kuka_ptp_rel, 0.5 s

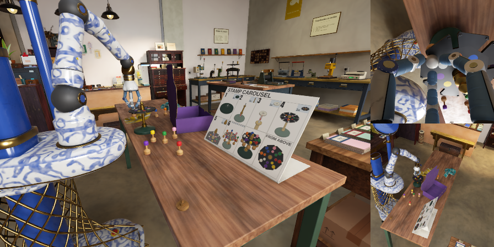R joints -73 15 -14 115 5 51 85, 255 340 981, 0 0 -100, 87 -50 0, 28, tips 0 -22 146, 19 11 146, -19 11 146. Torso joints 532. Base. Camera 350 -720 1191, 20 93 -32, 97 -22 -4

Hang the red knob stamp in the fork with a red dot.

PTP_REL {A1 3.36, A2 -6.59, A3 -2.34, A4 -3.58, A5 -2.03, A6 9.83, A7 -0.60}
GRIP(32.0)
SET_thumb({thumb_x 0.0, thumb_y -2.6, thumb_z 0.0})
SET_index({index_x 1.8, index_y 1.0, index_z 0.0})
SET_middle({middle_x -2.0, middle_y 0.9, middle_z 0.1})
